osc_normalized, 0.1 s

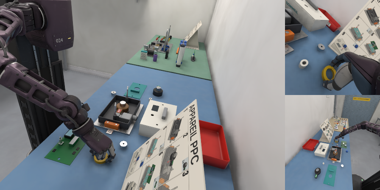R 573 -318 872, 0 0 -100, 98 18 0, 39, tips 13 10 104, 20 62 105, 5 62 105, -9 36 47, -18 35 42. Base. Camera 817 -649 1358, -31 81 -50, 90 42 11

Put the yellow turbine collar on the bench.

[0.000, 0.000, 0.000, 0.000, 0.000, 0.000, 0.37, 0.000, -0.056, 0.006, 0.000, 0.019, 0.006, 0.000, 0.019, 0.006, 0.000, 0.000, 0.000, 0.000, 0.000, 0.000, 0.000, 0.000, 0.000]
